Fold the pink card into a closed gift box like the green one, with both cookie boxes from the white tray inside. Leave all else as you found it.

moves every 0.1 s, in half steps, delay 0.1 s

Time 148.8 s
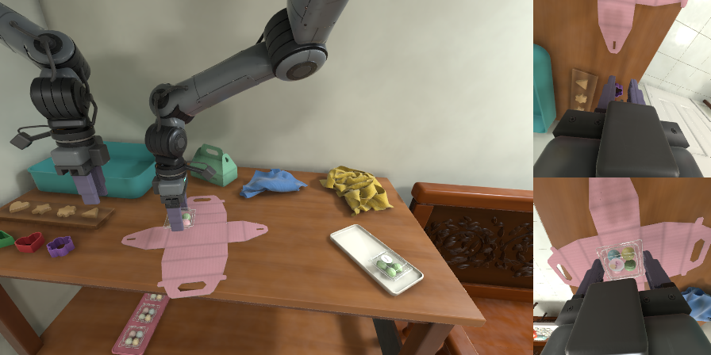C529 R447607377500600500484500599072e512503372 L408583364500600500509500400025e344476381

hold
hold
R500500500
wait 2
R500508500
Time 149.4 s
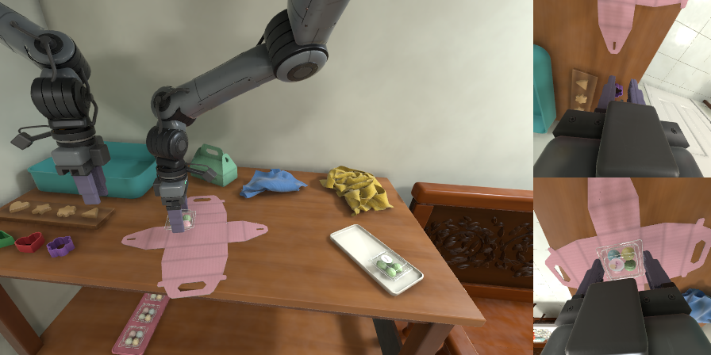C529 R447608377500600500484500599072e513504372 L408583364500600500509500400025e344476380

R500516500
R500524500
R500532500
R502532499
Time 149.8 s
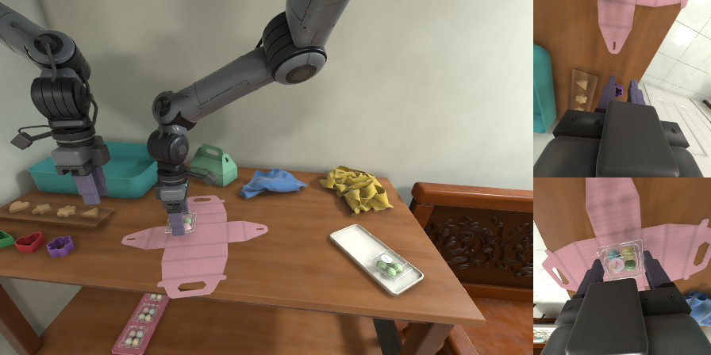C529 R447612377500600500484500599072e511506370 L408583364500600500509500400025e344476380

R502526499
R500516500
R498508501500500500513
R500504500
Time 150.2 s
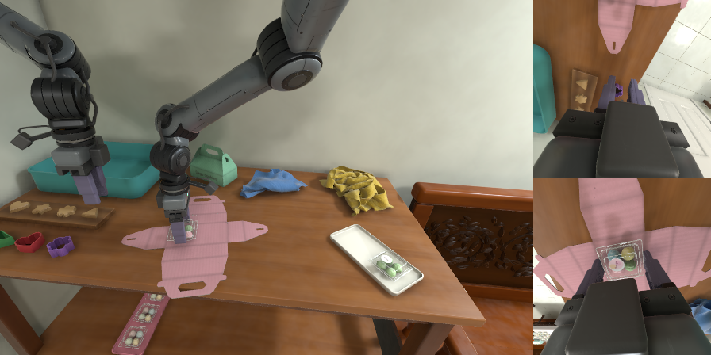C529 R447617377500600500484500599072e509507368 L408583364500600500509500400025e344476380

R500502500
hold
hold
hold
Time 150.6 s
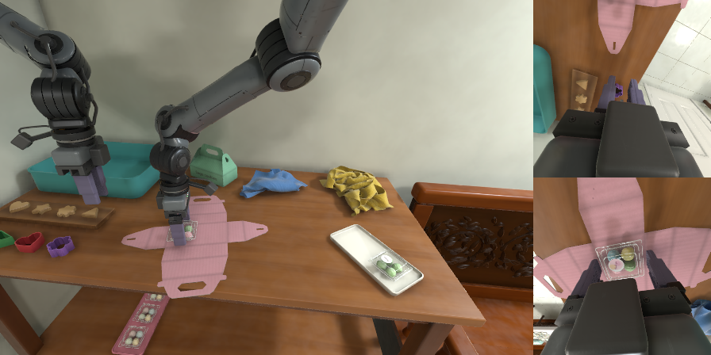C529 R447617377500600500484500599085e509507368 L408583364500600500509500400025e344476380

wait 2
R502476499
R506454499
R532448496500498500500
R562452488500494500500
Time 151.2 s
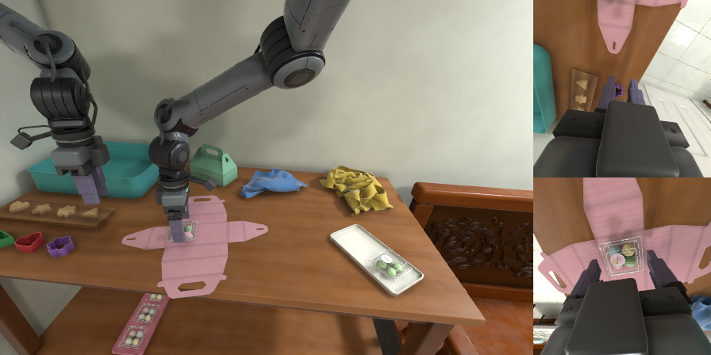C529 R448611377499600500484500599085e516505371 L408583364500600500509500400025e344476380

R592468485500492500500e596476520
R613484480500490500500e607476511
R620492476499490498500
R621494474499490498500
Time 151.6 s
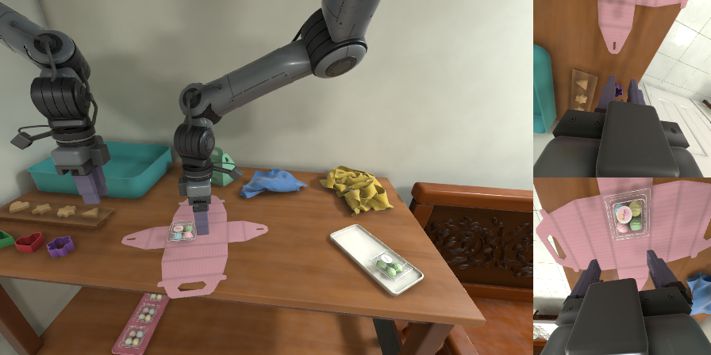C529 R470605373500600500477500597085e539500373 L408583364500600500509500400025e344475380

R618494477500490500500
R618494477500490500503e609466478
R621492478500488500500e603460472
R620492476498488501500e602458461
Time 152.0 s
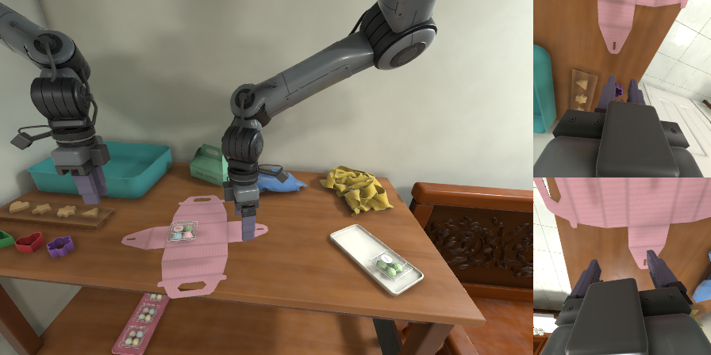C529 R496603368500600501470499595085e563493368 L408583364500600500509500400025e343475380

R618494477498490501500e597458452
R618494477500490500500e593456445
R618494477500490500500e590460431
R618492477500490500500e588466412
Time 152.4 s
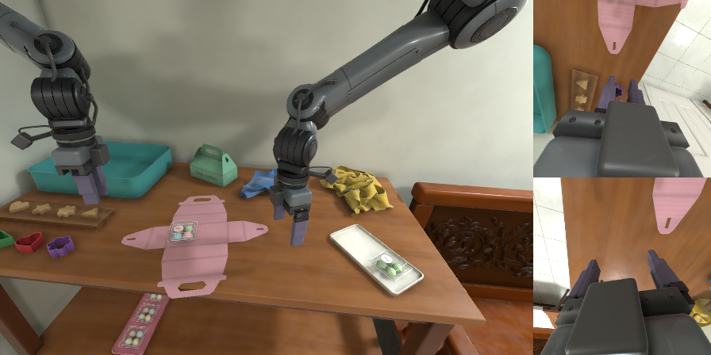C529 R519602364500600500463500593088e579485360 L408583364500600500509500400025e344475380

R619492475500490500500e579468403
R619494475500490500500e570466399
R619494479500490500500
R619494479500490500500
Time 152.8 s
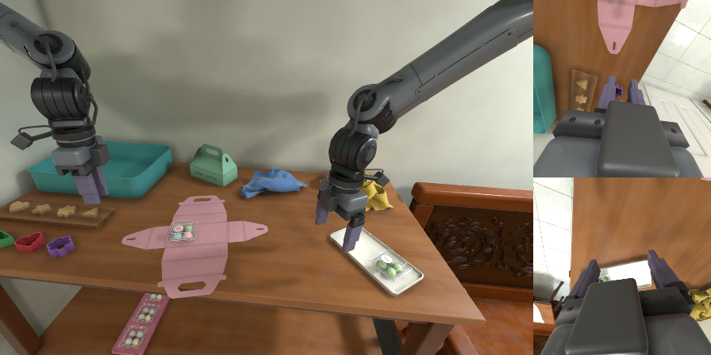C529 R549600358500600500455500589088e600475334 L408583364500600500509500400025e344475380

R616494478500490500500
R611498477500490500500e526472424
R587514483500492500500
R554532490500494500500
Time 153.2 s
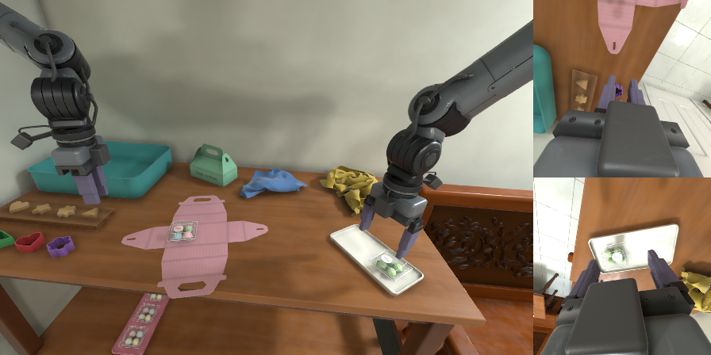C529 R571599354499600500449500586088e605470321 L408583364500600500509500400025e344475380

R522538499
R506532499
R500518500
R500506500
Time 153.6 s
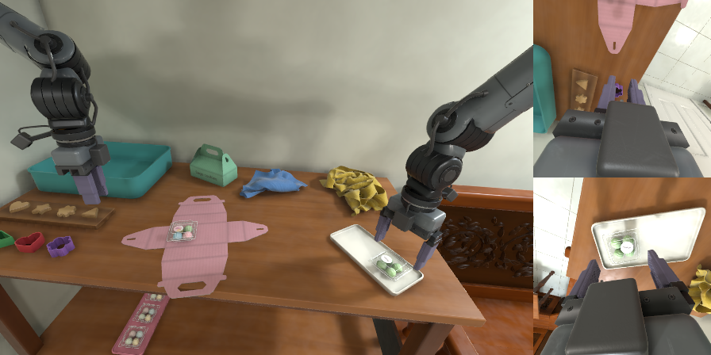C529 R579606352499600500447500585088e605473322 L408583364500600500509500400025e344475380

hold
hold
R494508501
R490518503
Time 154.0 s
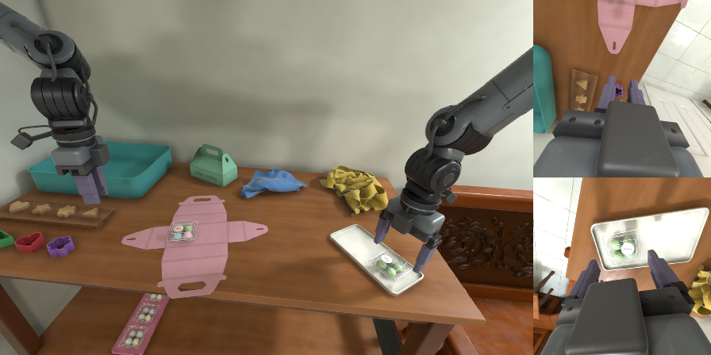C529 R579607353499600500447500585088e604473322 L408583364500600500509500400025e344475380

R492530502
R497538502
R498536501
R498528501
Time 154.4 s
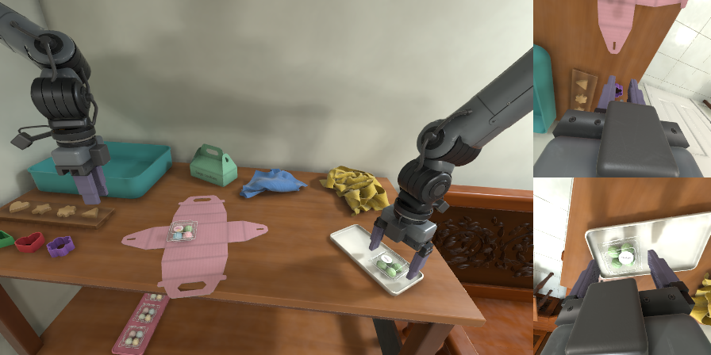C529 R577615353499600500447500585088e602478326 L408583364500600500509500400025e344475381

R500514500
hold
hold
R500500500500500500497
hold
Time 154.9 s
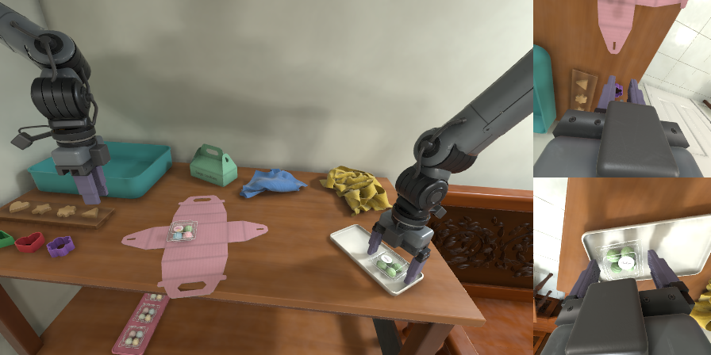C529 R577617353499600500447500585088e601480327 L408583364500600500509500400025e344475380

hold
R500500500500500500497
hold
R500500500500500500497
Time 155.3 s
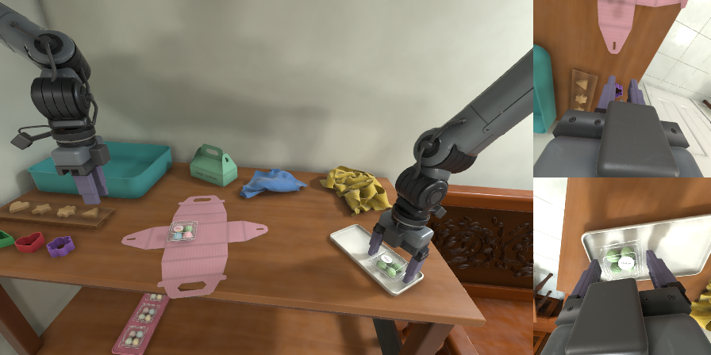C529 R577617353499600500447500585083e601480327 L408583364500600500509500400025e344475380

hold
R500500500500500500497
hold
R500500500500500500497
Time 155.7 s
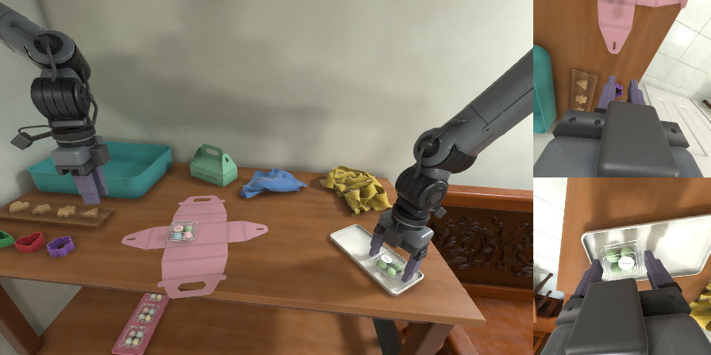C529 R577617353499600500447500585077e601480327 L408583364500600500509500400025e344475380

hold
R500500500500500500497
hold
R500500500500500500497
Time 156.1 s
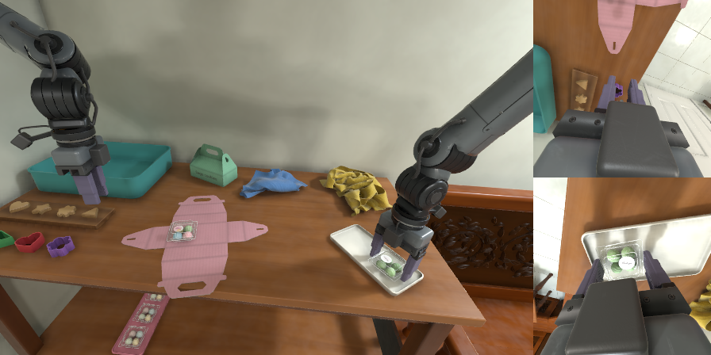C529 R577617353499600500447500585072e601480327 L408583364500600500509500400025e344475380

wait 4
R500480500
R496458500
R478448506499504498500
R452450513499506498500
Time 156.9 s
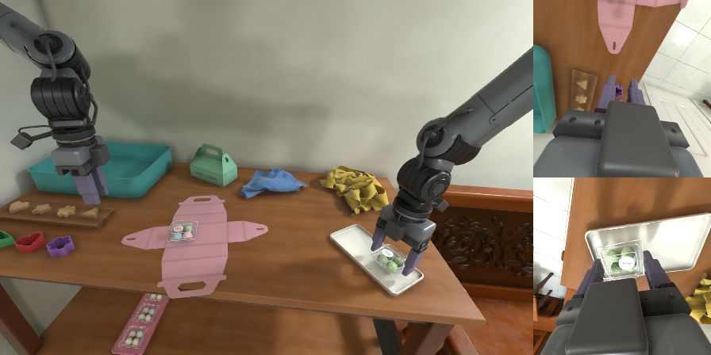C529 R577611353500600500447500585072e603477325 L408583364500600500509500400025e344475380

R420468522500508500500e494498526
R402490525500510500500e480520550
R391500527500510500500e468534561
R388500526500512500500
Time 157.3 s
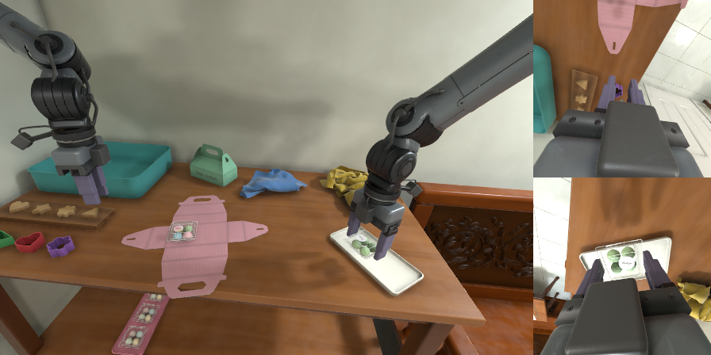C529 R555605359500600500454500589072e599479333 L408583364500600500509500400025e344475381

R389498528500512500500
R392498528500510500500
R389498528500510500500e441540567
R389498528498512501500e432540568
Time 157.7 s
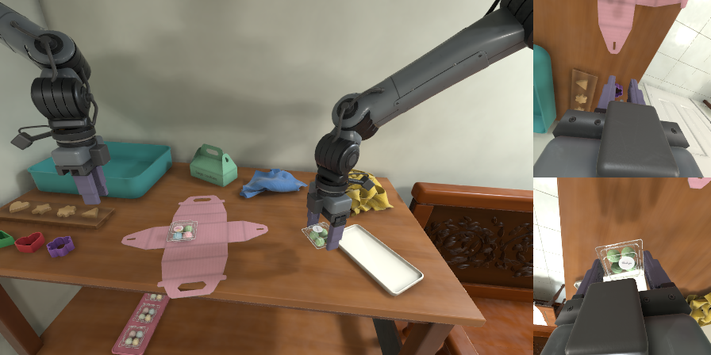C529 R534605364500600500461500592072e592486343 L408583364500600500509500400025e344475381

R390498529500512500500e427540562
R391498527500512500500e421538556
R391498527500510500500e416536551
R392498528500510500500e411534545
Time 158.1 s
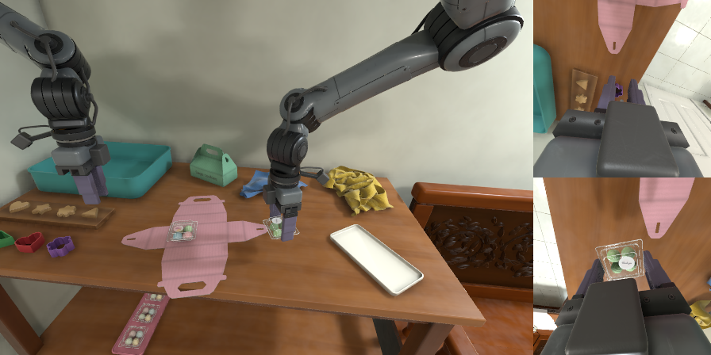C529 R509604370500600500469500595072e575495357 L408583364500600500509500400025e344475381

R391498527500512500500e408532540
R391498527500512500500e403526536
R391498527500510500500
R394500527500510500500
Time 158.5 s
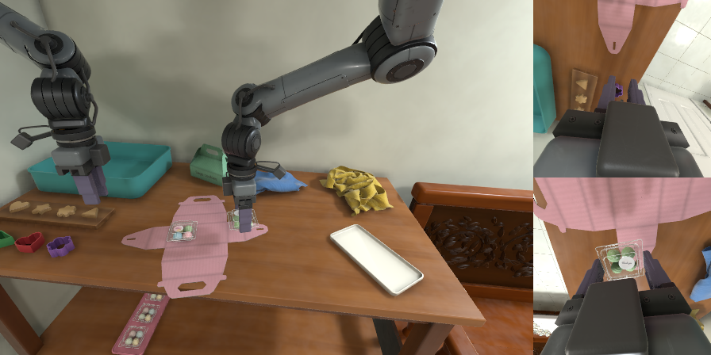C529 R482604377500600500478500598072e549503368 L408583364500600500509500400025e344475381

R411506522500510500500
R434514517500508500500
R464518509
R488516502
